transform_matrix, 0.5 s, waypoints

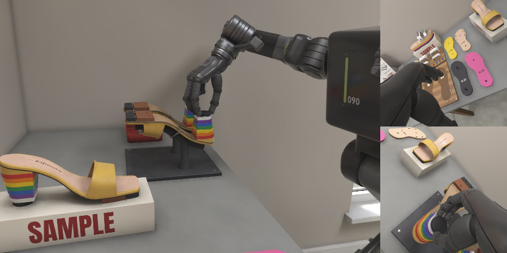R 403 -217 165, 2 0 -100, 99 17 2, 28, tips 15 25 124, 24 68 126, 6 68 125, -9 40 58, -21 40 53. L 325 264 315, 0 0 -100, -100 0 0, 96, tips 15 12 123, 21 -106 124, 4 -106 125, -13 -107 122, -28 -104 102. Base. Camera 708 534 343, -32 -91 -27, -94 33 1
right matrix: -0.172 0.985 0.018 0.403 0.985 0.172 0.002 -0.217 -0.001 0.018 -1.000 0.165; gripper: 0.028; thumb: 0.015 0.025 0.124; index: 0.024 0.068 0.126; middle: 0.006 0.068 0.125; ring: -0.009 0.040 0.058; little: -0.021 0.040 0.053
left matrix: 0.001 -1.000 -0.002 0.325 -1.000 -0.001 0.000 0.264 0.000 0.002 -1.000 0.315; gripper: 0.096; thumb: 0.015 0.012 0.123; index: 0.021 -0.106 0.124; middle: 0.004 -0.106 0.125; ring: -0.013 -0.107 0.122; little: -0.028 -0.104 0.102
base: 0.000 0.000 0.000

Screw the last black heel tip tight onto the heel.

right matrix: 0.765 0.644 0.011 0.404 0.644 -0.765 -0.015 -0.216 -0.001 0.018 -1.000 0.165; gripper: 0.013; thumb: 0.015 0.031 0.123; index: 0.024 0.064 0.125; middle: 0.006 0.065 0.125; ring: -0.010 0.041 0.057; little: -0.021 0.040 0.052
left matrix: 0.001 -1.000 -0.003 0.326 -1.000 -0.001 -0.002 0.265 0.002 0.003 -1.000 0.315
